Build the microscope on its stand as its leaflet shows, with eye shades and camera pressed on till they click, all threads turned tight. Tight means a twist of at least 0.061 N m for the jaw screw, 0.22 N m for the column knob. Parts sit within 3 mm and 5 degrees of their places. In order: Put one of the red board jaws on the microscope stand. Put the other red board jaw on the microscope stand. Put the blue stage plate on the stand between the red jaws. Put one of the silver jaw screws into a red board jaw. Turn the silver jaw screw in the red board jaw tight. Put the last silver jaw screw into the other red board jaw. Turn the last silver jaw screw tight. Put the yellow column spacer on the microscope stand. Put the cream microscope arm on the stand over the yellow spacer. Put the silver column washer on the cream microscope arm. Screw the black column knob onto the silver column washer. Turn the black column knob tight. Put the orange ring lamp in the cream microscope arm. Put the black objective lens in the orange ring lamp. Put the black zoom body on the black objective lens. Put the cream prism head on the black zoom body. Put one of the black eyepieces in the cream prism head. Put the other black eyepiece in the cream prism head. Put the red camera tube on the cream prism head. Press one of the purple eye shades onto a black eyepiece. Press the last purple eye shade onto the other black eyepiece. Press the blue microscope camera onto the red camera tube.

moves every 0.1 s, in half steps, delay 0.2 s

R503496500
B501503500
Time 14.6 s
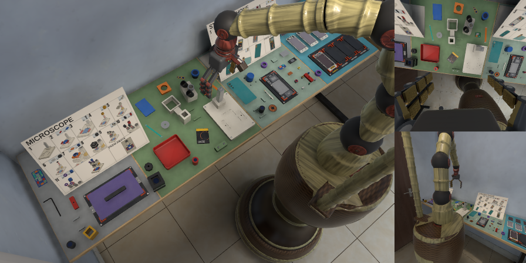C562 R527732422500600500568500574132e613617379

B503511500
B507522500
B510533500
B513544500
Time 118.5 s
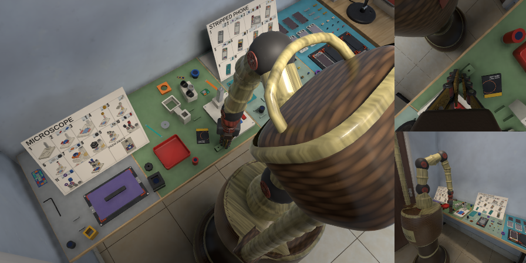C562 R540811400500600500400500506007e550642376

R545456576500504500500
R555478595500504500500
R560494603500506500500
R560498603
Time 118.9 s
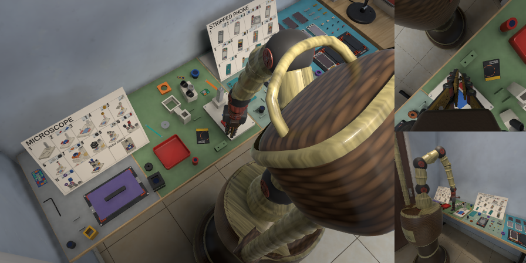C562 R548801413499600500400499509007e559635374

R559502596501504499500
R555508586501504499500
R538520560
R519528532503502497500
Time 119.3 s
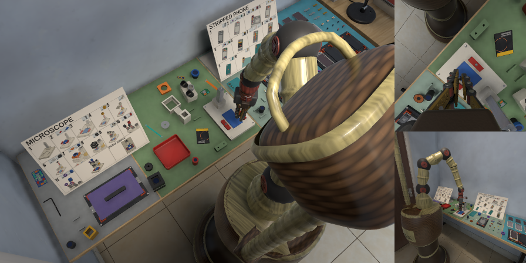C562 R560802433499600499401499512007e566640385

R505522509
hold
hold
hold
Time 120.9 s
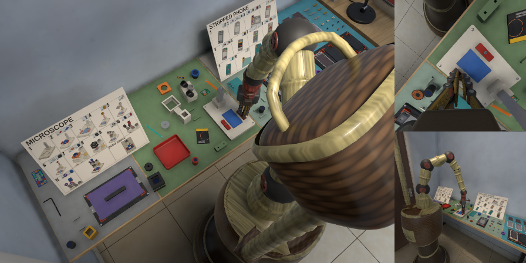C562 R562809438500600501401500513007e566645391

R500508497
R500510497
R501506499
hold
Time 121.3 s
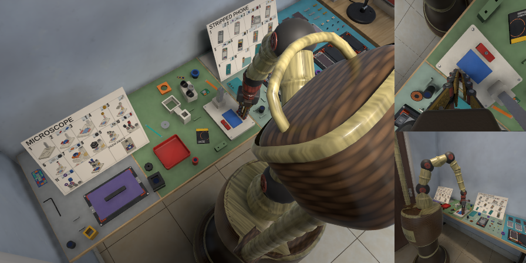C562 R562810438500600501401500513007e566646392

hold
R499500499499548499500
R497498500499598499500
R496498501500624500500
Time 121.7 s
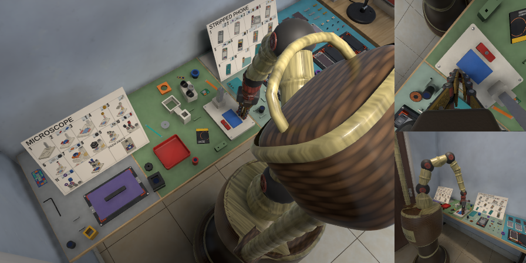C562 R562811438500600501403500524007e566646393

R496498501501626501500
R497498503500626500500
R500498503500626500500
R500498503500626500500
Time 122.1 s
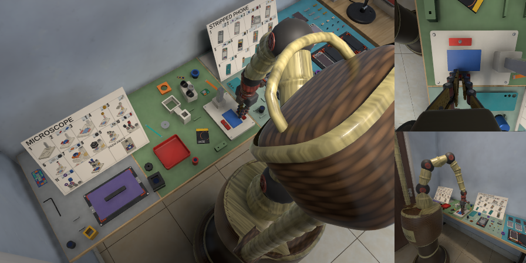C562 R561811439501600501456500590007e565647393

R503498503500626500500
R503498503500626500500
R504498502500626500500
R507498502500626500500
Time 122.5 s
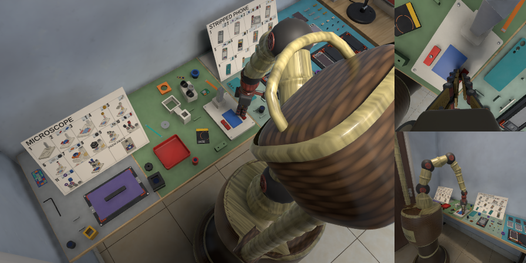C562 R561811440500600500542500591007e565647394

R506498500500626500500
R507498499499624499500
R507498499499624499500
R507498496499626499500
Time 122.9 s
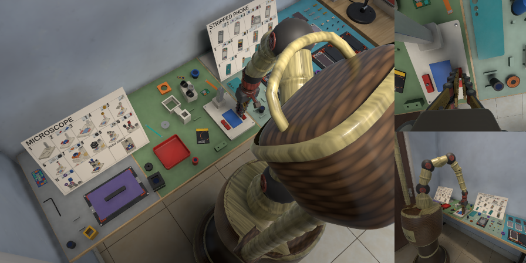C562 R562811441500600499597501525006e566648394

R507498496501626499500
R507498493501624499500
R506500492500624500500
R504500493500626500500
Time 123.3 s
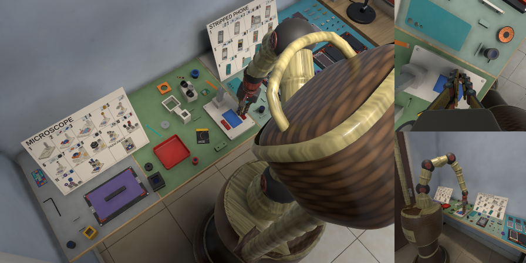C562 R563811441499600500581501441006e567648394

R503500492500626500500
R502500490499624499500
R500500492499624499500
R499500490500624500500
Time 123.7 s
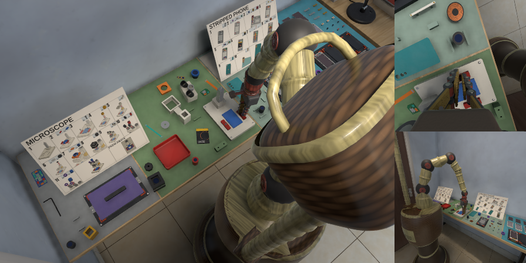C562 R564811439499600501505501400006e567647393

R497500491500626500500
R497500491500626500500
R496500493500618500500
R497498494500576500500
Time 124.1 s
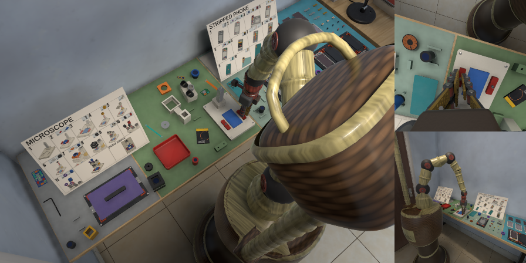C562 R563811438499600501426500433006e567647393

hold
hold
R502498496500500500500
R502498496500500500510
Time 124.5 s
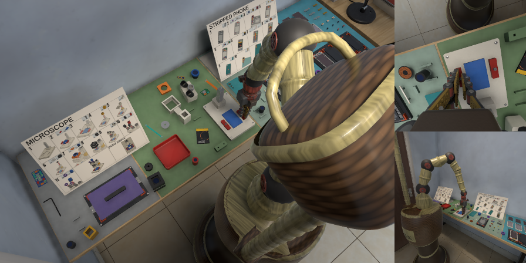C562 R563811438500600501408500461006e567646393

R502498496500500500508
hold
hold
R500500497
R500500497
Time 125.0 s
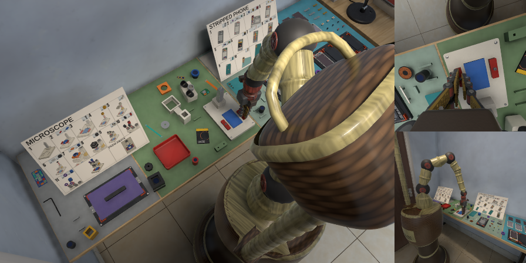C562 R563811438499600501408500462007e567646392

R500500497499490499500
R501498499499450499500
R503496500499406499500
R504496502500380500500
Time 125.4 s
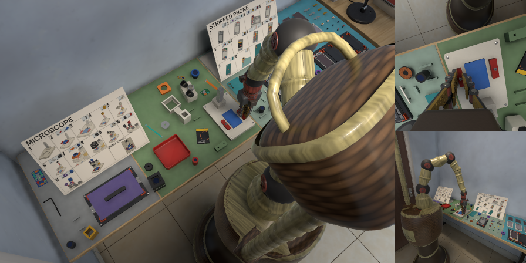C562 R563811438500600501410500457014e567647393

R506496503500376500500
R503496503500376500500
R501496504500376500500
R498496504500376500500
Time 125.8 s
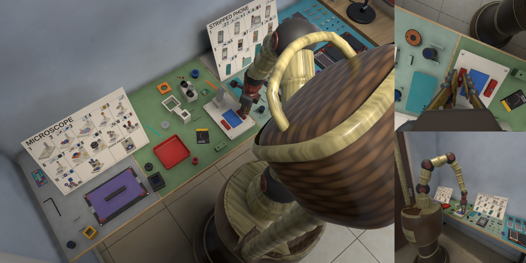C562 R564811439500600500460500408014e567647393

R498498504500376500500
R496496504501376501500
R496496504501376501500
R496496501500374500500
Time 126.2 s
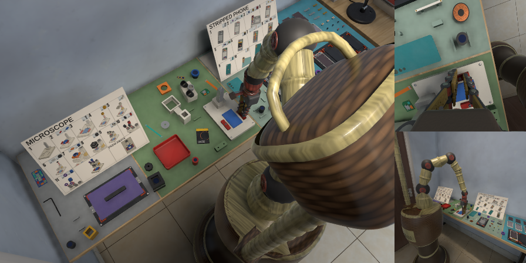C562 R564811440500600500546500411014e567647394

R494498500501374499500
R493496498500376500500
R493496496500376500500
R494496497501376501500
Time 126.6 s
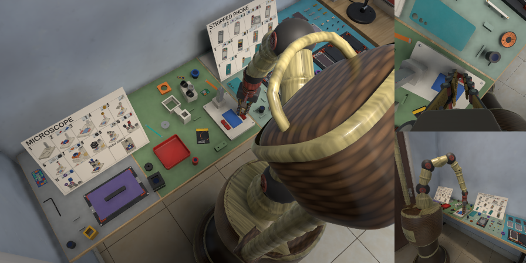C562 R562811441500600500600500490014e566648394

R494498494501376501500
R496496493500376500500
R497496491500376500500
R497496491500376500500
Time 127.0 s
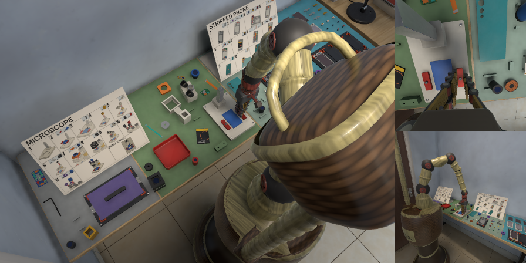C562 R561811440500600500571500570014e565647393

R499498490501376501500
R500498492501376501500
R503496492500376500500
R503496492501376499500
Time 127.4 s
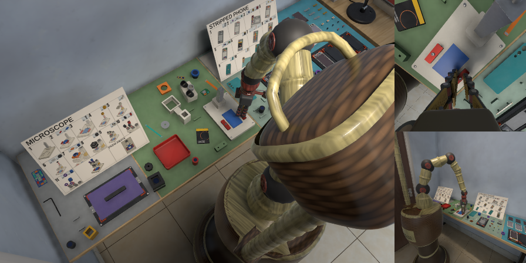C562 R561811439500600500491500600014e565647393

R503498492503376500500
R504498493501376501500
R507498496500384500500
R506498497500424500500
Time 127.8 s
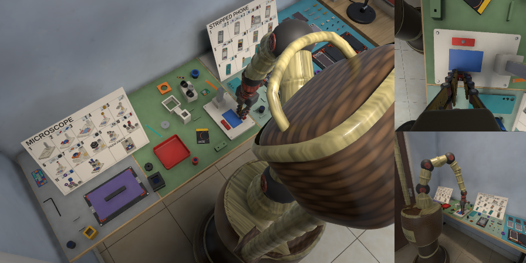C562 R561811438500600501418499557014e566647392

R502498496500468500500
hold
hold
hold
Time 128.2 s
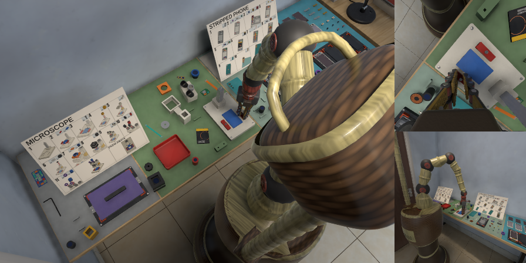C562 R562811438500600500401500515014e566647392

hold
hold
R500496497
hold
hold
R500496497500500500486
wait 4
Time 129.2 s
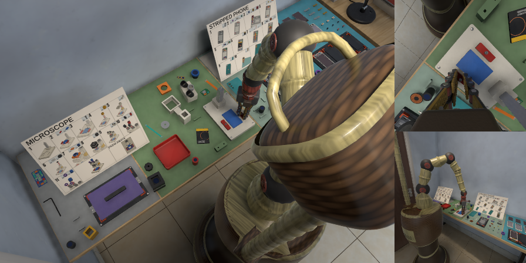C562 R562811438500600500401500515014e566647392

hold
hold
hold
hold
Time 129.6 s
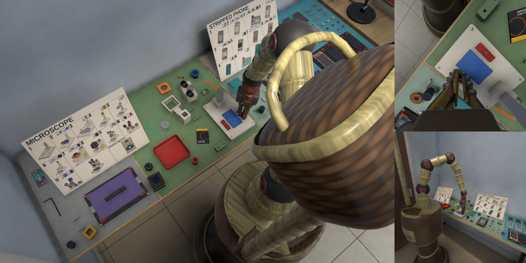C562 R562811438500600500401500515008e566647392

hold
R499496499500526500500
R497496500500574500500
R496498501500610500500
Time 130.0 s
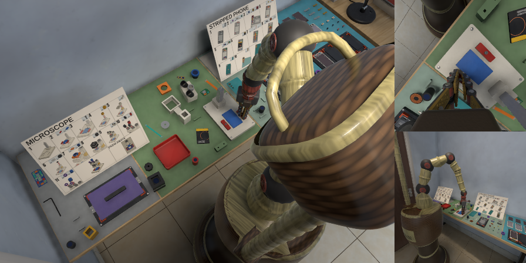C562 R562811438500600500401500515007e566647392

R496498501499624499500
R497498503499626499500
R498498504500626500500
R500498503500626500500
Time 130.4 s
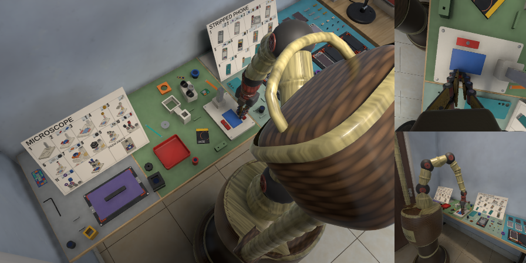C562 R561811438500600500439500580007e565647393

R501498504500626500500
R503498503499624499500
R506498503499624499500
R507498502500626500500
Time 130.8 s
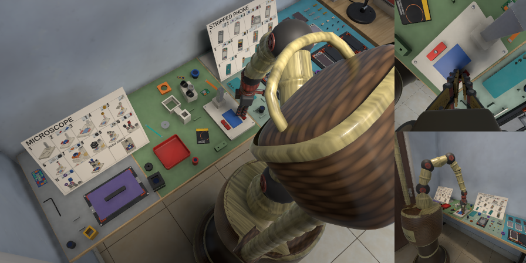C562 R560811440499600500513500599007e565648393

R507498499500626500500
R507498499499626499500
R509498497499626499500
R509498495499626499500
